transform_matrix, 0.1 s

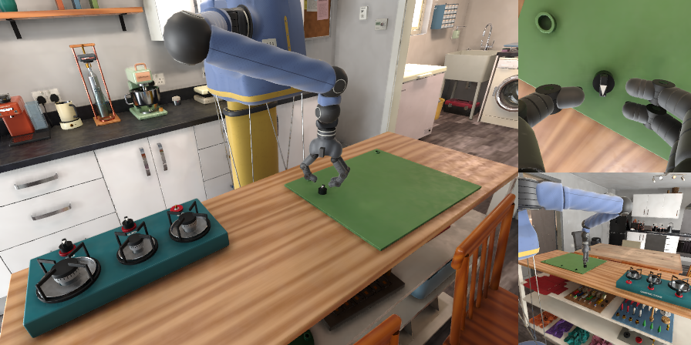R 639 -180 54, -1 -1 -100, 87 49 -2, 44, tips 0 -34 159, 15 33 160, -15 32 160. Base. Camera 1282 -837 584, -76 46 -47, 55 83 -7
matrix: -0.494 0.869 -0.011 0.639 0.869 0.494 -0.012 -0.180 -0.005 -0.016 -1.000 0.054; gripper: 0.044; thumb: 0.000 -0.034 0.159; index: 0.015 0.033 0.160; middle: -0.015 0.032 0.160
base: 0.000 0.000 0.000

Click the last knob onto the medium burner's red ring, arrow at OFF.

matrix: -0.492 0.870 -0.006 0.638 0.870 0.492 -0.005 -0.183 -0.001 -0.008 -1.000 0.047; gripper: 0.045; middle: -0.015 0.033 0.160
